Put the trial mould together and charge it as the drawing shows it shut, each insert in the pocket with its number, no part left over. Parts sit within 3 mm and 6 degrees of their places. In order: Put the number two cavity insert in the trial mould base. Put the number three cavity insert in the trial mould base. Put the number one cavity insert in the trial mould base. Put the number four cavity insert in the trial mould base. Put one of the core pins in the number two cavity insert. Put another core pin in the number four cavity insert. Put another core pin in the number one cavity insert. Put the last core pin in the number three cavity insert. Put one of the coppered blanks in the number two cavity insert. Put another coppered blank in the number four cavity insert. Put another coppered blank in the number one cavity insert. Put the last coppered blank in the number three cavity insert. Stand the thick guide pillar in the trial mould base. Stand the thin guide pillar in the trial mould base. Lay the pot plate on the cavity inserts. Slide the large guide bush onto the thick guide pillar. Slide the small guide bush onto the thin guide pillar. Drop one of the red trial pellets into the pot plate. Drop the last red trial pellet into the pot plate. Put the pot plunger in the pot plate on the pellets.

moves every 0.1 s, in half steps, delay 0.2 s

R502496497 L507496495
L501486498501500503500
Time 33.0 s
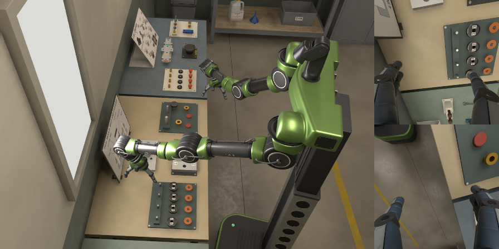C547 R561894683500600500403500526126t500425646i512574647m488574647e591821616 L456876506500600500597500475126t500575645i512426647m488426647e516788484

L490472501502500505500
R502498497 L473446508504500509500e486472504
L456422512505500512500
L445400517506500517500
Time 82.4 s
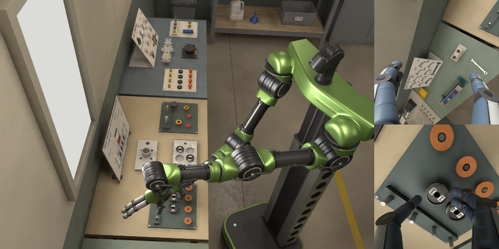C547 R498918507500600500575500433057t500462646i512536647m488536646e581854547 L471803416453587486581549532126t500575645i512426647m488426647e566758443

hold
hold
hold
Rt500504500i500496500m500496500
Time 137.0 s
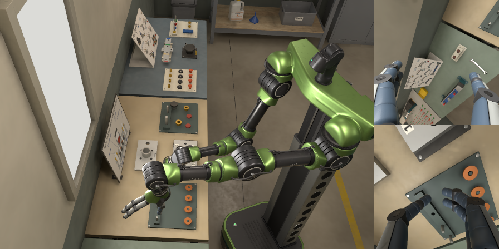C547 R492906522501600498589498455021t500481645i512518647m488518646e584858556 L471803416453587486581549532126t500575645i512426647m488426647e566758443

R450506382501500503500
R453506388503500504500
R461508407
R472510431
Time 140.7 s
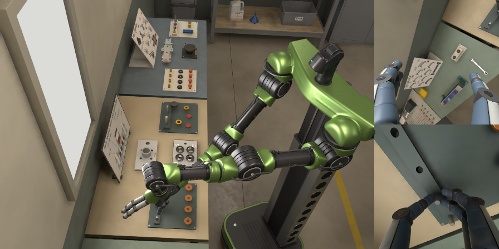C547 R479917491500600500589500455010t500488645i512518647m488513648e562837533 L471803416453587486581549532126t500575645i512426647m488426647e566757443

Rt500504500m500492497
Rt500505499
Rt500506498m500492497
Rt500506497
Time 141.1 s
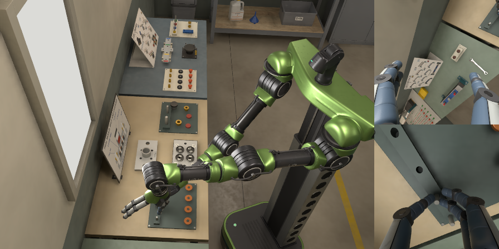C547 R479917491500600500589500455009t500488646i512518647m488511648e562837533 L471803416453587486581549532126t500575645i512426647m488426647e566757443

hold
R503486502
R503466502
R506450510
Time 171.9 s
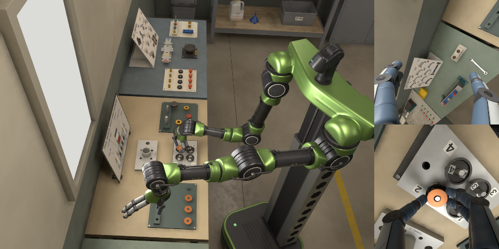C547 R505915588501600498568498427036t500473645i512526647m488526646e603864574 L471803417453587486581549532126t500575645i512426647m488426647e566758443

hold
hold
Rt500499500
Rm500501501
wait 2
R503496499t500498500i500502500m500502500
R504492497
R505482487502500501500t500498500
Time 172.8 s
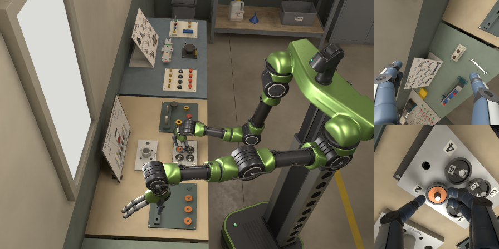C547 R505915588501600498568498427043t500470645i512530647m488530647e603864574 L471803417453587486581549532126t500575645i512426647m488426647e566758443

R507474467
R511470435
R517472404
R520476383
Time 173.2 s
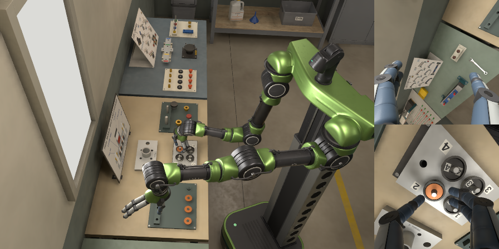C547 R506912585501600499568499427047t500468645i512532647m488531647e604865573 L471803417453587486581549532126t500575645i512426647m488426647e566758443

R522480372
R521484369
R522488368
R521494369500500500500
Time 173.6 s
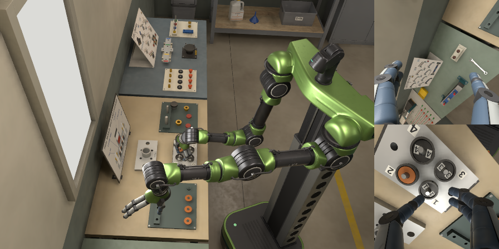C547 R509908566501600500568499427047t500468645i512532647m488531647e605865571 L471803416453587486581549532126t500575645i512426647m488426647e566758443

R523498370
R521504369
R523508370
R524512369
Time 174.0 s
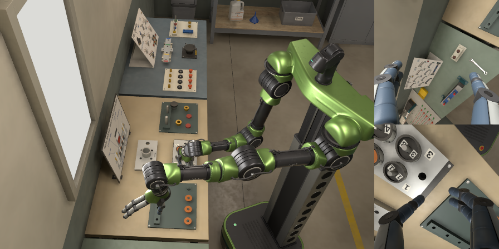C547 R512907543500600500568500427047t500468645i512532647m488531647e603864567 L471803416453587486581549532126t500575645i512426647m488426647e566758443

R523516370499500502500
R521522377
R519526389
R515526417
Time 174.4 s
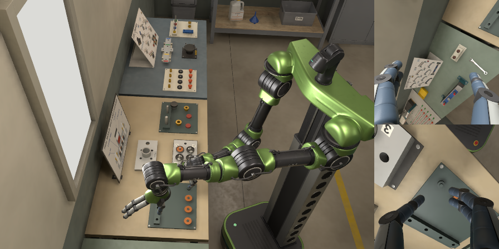C547 R516910518500600501568501427047t500468645i512532647m488531647e597862558 L471803416453587486581549532126t500575645i512426647m488426647e566758443

R509526443
R505522471
R503518486
hold
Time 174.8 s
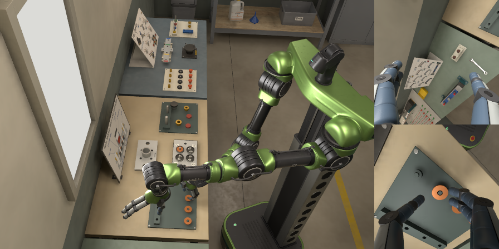C547 R518915506500600500568501427047t500468645i512532647m488531647e594860553 L471803416453587486581549532126t500575645i512426647m488426647e566758443

hold
hold
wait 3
R503498504
hold
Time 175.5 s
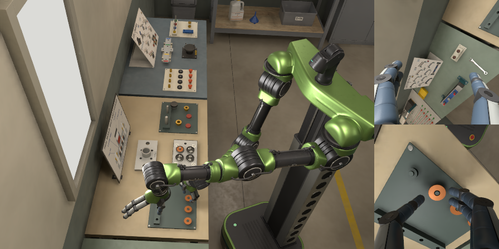C547 R518916506500600500568500427047t500468645i512532647m488531647e594860552 L471803416453587486581549532126t500575645i512426647m488426647e566758443

hold
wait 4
R502510501
R502520501
R502526501
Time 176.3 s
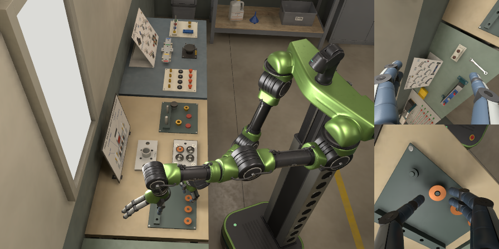C547 R518916506500600500568500427047t500468645i512532647m488531647e594860553 L471803416453587486581549532126t500575645i512426647m488426647e566758443

R502524501
R502518501
R502512501
hold
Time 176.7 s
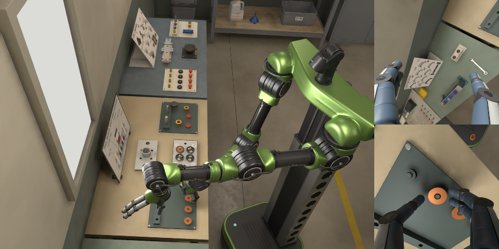C547 R518920506500600500568500427047t500468645i512532647m488531647e594860552 L471803416453587486581549532126t500575645i512426647m488426647e566758443

R502502501
hold
hold
Rt500505500i500494500m500495500
hold
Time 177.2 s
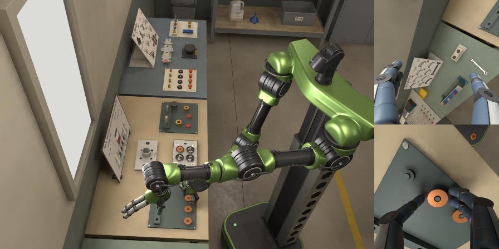C547 R518922506500600500568500427047t500468645i512532647m488531647e594860552 L471803416453587486581549532126t500575645i512426647m488426647e566758443

Rt500505500i500494500m500495500
Rt500505500i500494500m500495500
Rt500505500i500494500m500495500
Rt500505500i500494500m500495500
Rt500502499i500497499m500498499
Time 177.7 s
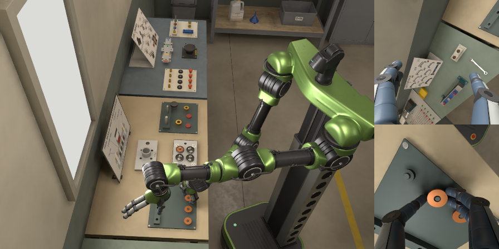C547 R518922506500600500568500427034t500474646i512524647m488525647e594860552 L471803416453587486581549532126t500575645i512426647m488426647e566758443

Rt500506498i500495498m500495498
Rt500511497i500492497m500492498
Rt500512496i500491497m500492498
Rm500492498
hold
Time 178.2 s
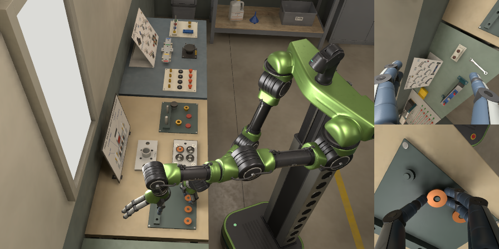C547 R518922506500600500568500427032t500475645i512523647m488524646e594860552 L471803416453587486581549532126t500575645i512426647m488426647e566758443

Rt500510497i500490497
Rm500491497
hold
hold
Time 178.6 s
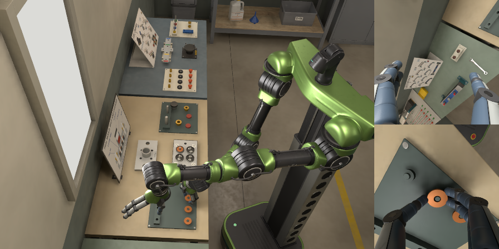C547 R518922506500600500568500427031t500476645i512523647m488524647e594860552 L471803416453587486581549532126t500575645i512426647m488426647e566758443

R502488501
R501476503
R503462515
R504454534
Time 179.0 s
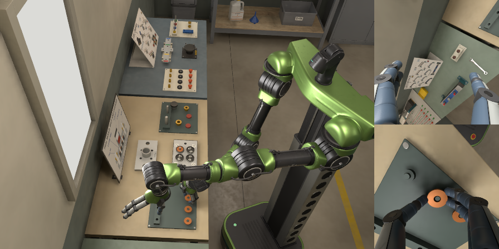C547 R518920506500600500568500427031t500476645i512523647m488524646e594860553 L471803416453587486581549532126t500575645i512426647m488426647e566758443

R506452567
R506454595
R506462616
R507468626
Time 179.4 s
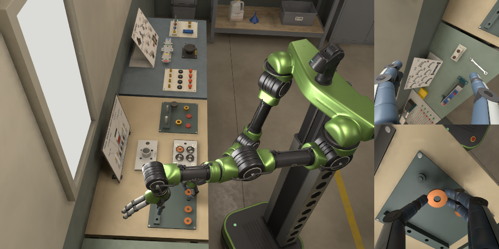C547 R519913515500600500568500427031t500476645i512523647m488524646e598862558 L471803416453587486581549532126t500575645i512426647m488426647e566758443

R507476630498500499500
R507482630
R507488630
R507492630
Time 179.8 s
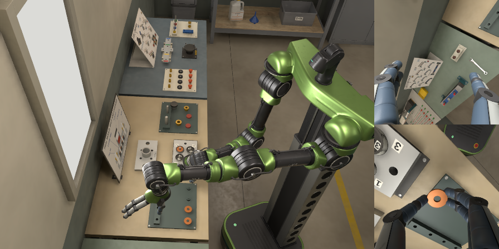C547 R519909534500600499568499427031t500476645i512523647m488524646e604864565 L471803416453587486581549532126t500575645i512426647m488426647e566758443

R509496631
R509498631
R509502631
R508504628500500500500
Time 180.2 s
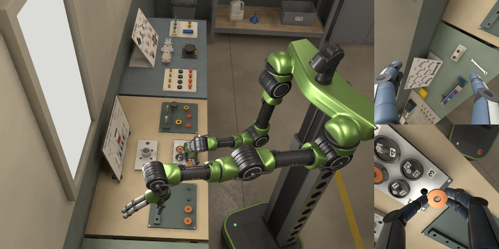C547 R520908556500600498568498427031t500476645i512523647m488524646e612865572 L471803416453587486581549532126t500575645i512426647m488426647e566758443

R506504623
R506504611
R506510586
R506518559
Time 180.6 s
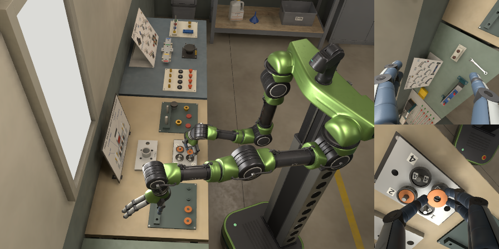C547 R521908578501600497568498427031t500476645i512523647m488524646e618865573 L471803417453587486581549532126t500575645i512426647m488426647e566758443

R504520530
R502516513
hold
hold
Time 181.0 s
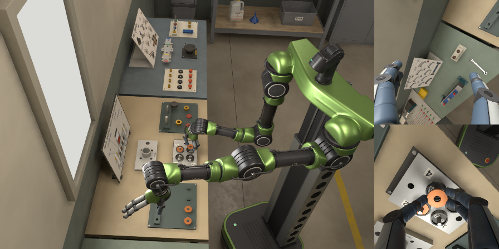C547 R521911588501600498568498427031t500476645i512523647m488524646e619865573 L471803417453587486581549532126t500575645i512426647m488426647e566758443

hold
hold
hold
hold
R503498499
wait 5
R503500499501500498500
R503504499504500497500
R501506498
